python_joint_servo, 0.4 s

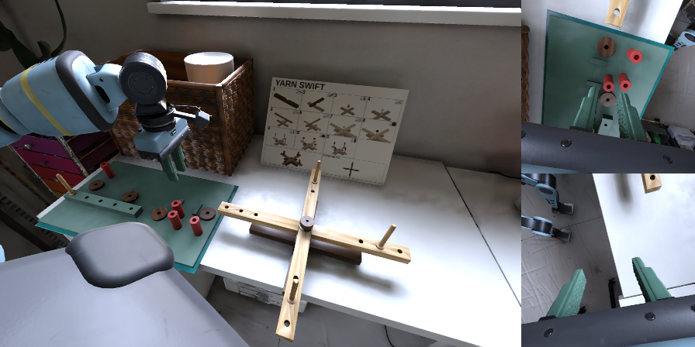R joints 111 45 -66 92 102 -97 -63, 533 -211 181, -13 33 -93, 93 37 0, 62. L joints 133 91 -91 122 95 -98 -33, 376 449 177, 0 -1 -100, -90 -43 0, 25. Torso joints 336. Base. Head 39 41. Camera 202 53 510, 58 48 -66, 64 -77 0
right.servo_j([1.932, 0.783, -1.158, 1.610, 1.775, -1.692, -1.100])
right.gripper.move(0.062)
left.servo_j([2.320, 1.585, -1.593, 2.131, 1.666, -1.709, -0.575])
left.gripper.move(0.025)
torso.move(0.336)
base.move(0.000, 0.000, 0.000)
head.move(0.688, 0.722)

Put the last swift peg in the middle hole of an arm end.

right.servo_j([1.933, 0.783, -1.160, 1.609, 1.775, -1.692, -1.100])
left.servo_j([2.388, 1.758, -1.652, 1.989, 1.595, -1.748, -0.894])
